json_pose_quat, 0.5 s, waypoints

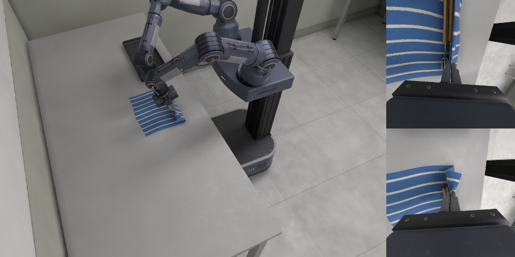R 479 -34 64, -32 0 -95, -95 0 32, 2. L 476 115 64, -32 0 -95, -95 0 32, 2. Base. Camera 753 1097 1195, -22 -57 -79, -92 38 -2
{"right": {"position": [0.479, -0.034, 0.064], "rotation": [0.114, 0.699, -0.696, -0.117], "gripper": 0.002}, "left": {"position": [0.476, 0.115, 0.064], "rotation": [0.116, 0.698, -0.697, -0.115], "gripper": 0.002}, "base": [0.000, 0.000, 0.000]}

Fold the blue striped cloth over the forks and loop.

{"right": {"position": [0.502, -0.034, 0.028], "rotation": [0.183, 0.684, -0.682, -0.183], "gripper": 0.000}, "left": {"position": [0.499, 0.115, 0.028], "rotation": [0.182, 0.684, -0.683, -0.183], "gripper": 0.004}}
